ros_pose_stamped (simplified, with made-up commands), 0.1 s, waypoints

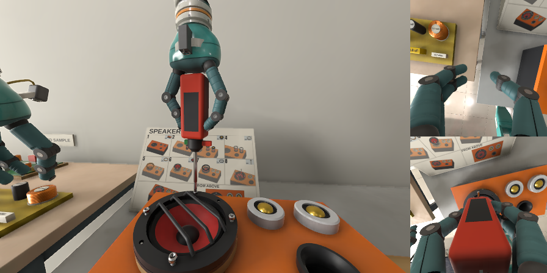R 448 51 283, 0 0 -100, -18 -98 0, 35, tips 0 -26 145, 12 27 146, -12 27 147. L 388 326 200, 29 6 -95, 8 -100 -4, 40, tips 0 29 146, 12 -28 147, -12 -28 147. Base. Camera 199 9 292, 98 9 -15, 10 -100 0
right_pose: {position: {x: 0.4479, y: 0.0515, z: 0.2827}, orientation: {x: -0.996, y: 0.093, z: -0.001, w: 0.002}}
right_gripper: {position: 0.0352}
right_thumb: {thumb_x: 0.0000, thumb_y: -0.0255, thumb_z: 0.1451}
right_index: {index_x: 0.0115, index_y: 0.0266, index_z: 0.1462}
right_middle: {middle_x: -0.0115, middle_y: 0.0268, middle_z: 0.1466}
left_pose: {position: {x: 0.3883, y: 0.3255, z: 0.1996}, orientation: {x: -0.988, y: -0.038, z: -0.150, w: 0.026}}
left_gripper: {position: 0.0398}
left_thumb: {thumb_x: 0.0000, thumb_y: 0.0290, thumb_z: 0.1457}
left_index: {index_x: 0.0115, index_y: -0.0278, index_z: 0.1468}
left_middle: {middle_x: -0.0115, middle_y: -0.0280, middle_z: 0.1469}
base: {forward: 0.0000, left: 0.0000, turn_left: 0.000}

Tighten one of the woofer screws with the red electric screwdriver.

right_pose: {position: {x: 0.4489, y: 0.0505, z: 0.2727}, orientation: {x: -0.995, y: 0.096, z: 0.003, w: 0.006}}
right_gripper: {position: 0.0211}
right_thumb: {thumb_x: 0.0000, thumb_y: 0.0062, thumb_z: 0.1299}
right_index: {index_x: 0.0115, index_y: 0.0000, index_z: 0.1367}
right_middle: {middle_x: -0.0115, middle_y: -0.0012, middle_z: 0.1368}
left_pose: {position: {x: 0.3889, y: 0.3250, z: 0.1993}, orientation: {x: -0.987, y: -0.037, z: -0.152, w: 0.025}}
left_gripper: {position: 0.0399}
left_thumb: {thumb_x: 0.0000, thumb_y: 0.0279, thumb_z: 0.1454}
left_index: {index_x: 0.0115, index_y: -0.0279, index_z: 0.1467}
left_middle: {middle_x: -0.0115, middle_y: -0.0281, middle_z: 0.1468}
base: {forward: 0.0003, left: -0.0006, turn_left: -0.001}
